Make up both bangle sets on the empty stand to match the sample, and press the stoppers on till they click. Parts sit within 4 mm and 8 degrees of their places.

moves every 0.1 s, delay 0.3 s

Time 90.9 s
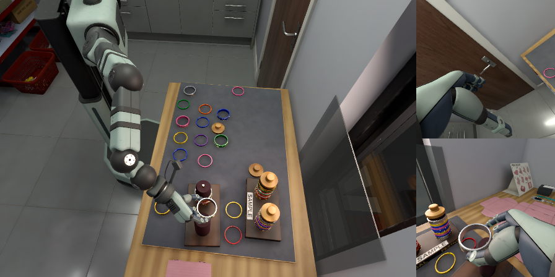C556 R495678310570568522530500405035t512507604i513571605m505538553r492536547e441615381 L497614513500600500402500482081t513510603i518411604m503411605r489410602e419571549

hold
Rt500512500
hold
hold
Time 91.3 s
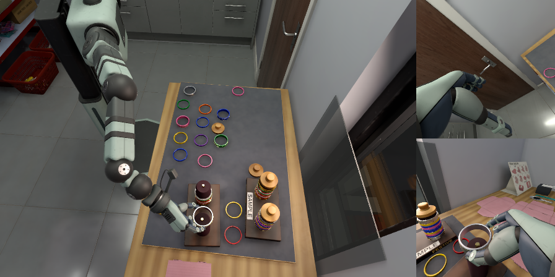C556 R492680304570568522530500405035t514507604i512571605m505538553r492536547e437621377 L498614513500600500402500482081t513510603i518411604m503411605r489410602e419571549

R498499501
R498499502
Rt499512499
hold
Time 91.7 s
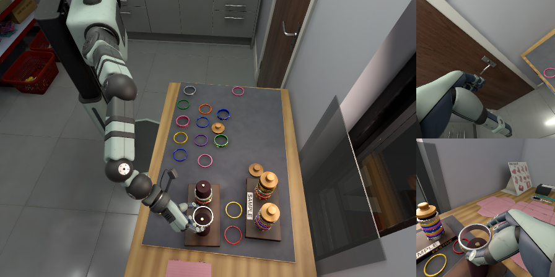C556 R492680304570568522530500405035t514507605i512571605m505538553r492536547e437621377 L497614513500600500402500482081t513510603i518411604m503411605r489410602e419571549

hold
R498504501501500498500
R497510500501500496500
R496515499501500496500
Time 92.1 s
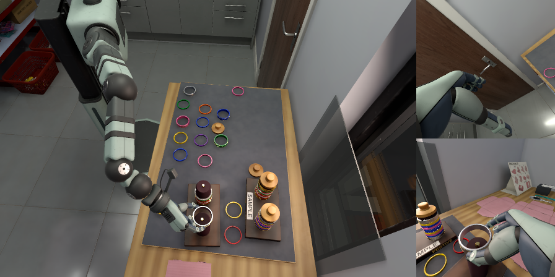C556 R492680305570568522530500404035t512507605i512571605m505538553r492536547e437620377 L498614513500600500402500482081t513510603i518411604m503411605r489410602e419571549

R497518499
R498521500500500499500
R499524502
R499527502
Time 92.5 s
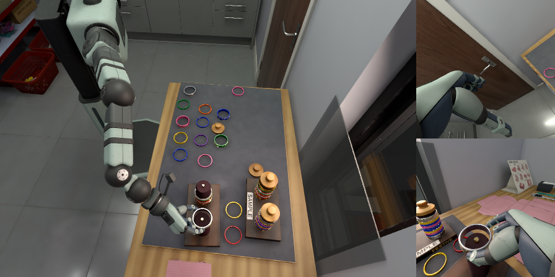C556 R492684304573565522530500405035t512507605i512571605m505538553r492536547e434624375 L498614513500600500402500482081t513510603i518411604m503411605r489410602e419571549

R499530502
R498526501
R498521501e492524498
R499518502
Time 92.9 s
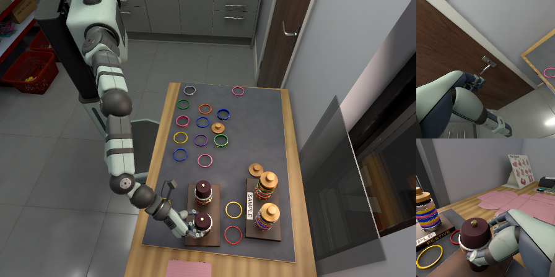C556 R492697304573564523530500405035t512507605i512571605m505538553r492536547e431632373 L498614513500600500402500482081t513510603i518411604m503411605r489410602e419571549

R499517503
R499515502
R499514502
R498509503
